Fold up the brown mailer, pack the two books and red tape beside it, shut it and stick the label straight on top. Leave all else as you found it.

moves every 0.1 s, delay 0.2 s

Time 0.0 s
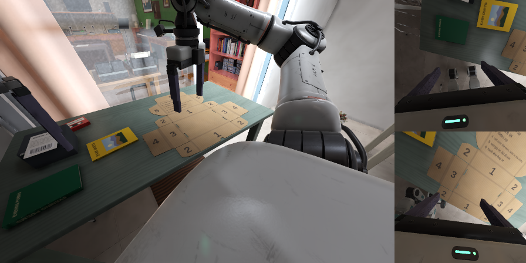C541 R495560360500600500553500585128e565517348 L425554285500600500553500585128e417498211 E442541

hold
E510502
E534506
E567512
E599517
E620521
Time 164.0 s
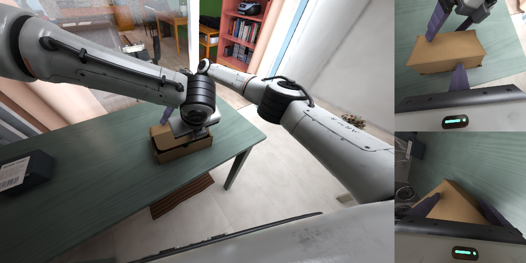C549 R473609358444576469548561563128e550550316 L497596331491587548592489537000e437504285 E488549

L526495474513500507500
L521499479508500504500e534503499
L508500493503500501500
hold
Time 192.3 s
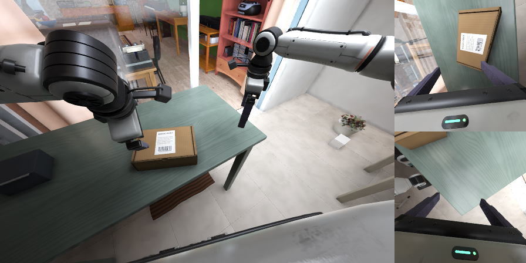C549 R550598358500600500531500595128e602527304 L456577324481584551530554421128e395521275 E488549

hold
hold
hold
hold
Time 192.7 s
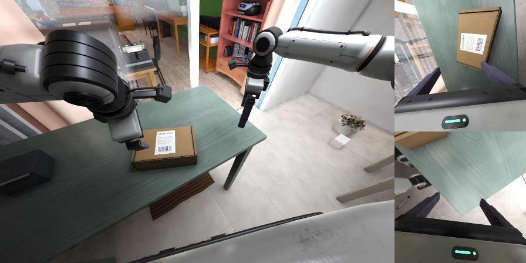C549 R550598358500600500531500595128e602527304 L456577324481584551530554421128e395521275 E488549

done
